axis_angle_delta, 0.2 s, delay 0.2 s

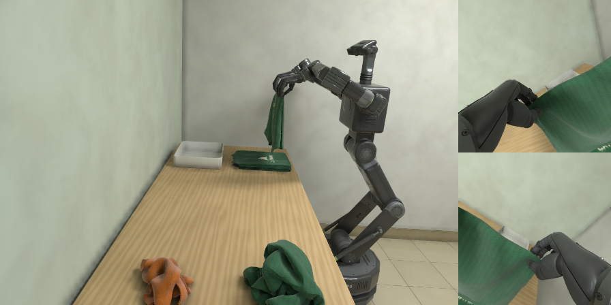R 451 -165 448, 31 11 -94, 95 -1 31, 2, tips 19 42 123, 25 59 126, 5 59 127, -13 51 122, -28 52 109. L 452 62 448, 31 -10 -94, -95 0 -31, 1, tips 19 -43 122, 23 -61 126, 3 -58 125, -13 -53 122, -28 -53 109. Base. Camera 682 1953 678, 2 -96 -29, -100 -4 5

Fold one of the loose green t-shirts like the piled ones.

right position: 0.0 -0.1 0.0; gripper: 0.0; thumb: 0.1 3.2 -1.8; index: -0.6 -2.4 -1.1; middle: 0.0 -1.3 -0.7; ring: 0.0 -0.1 0.0; little: 0.0 0.0 0.0
left position: -0.1 -0.1 0.0; rotation: 0.07 1.00 0.00 0.5; gripper: 0.0; thumb: 0.1 -2.9 -1.7; index: -0.3 2.4 -1.0; middle: 0.1 1.2 -0.6; ring: 0.0 0.1 0.0; little: 0.0 0.0 0.0
base: 0.0 2.3 0.0
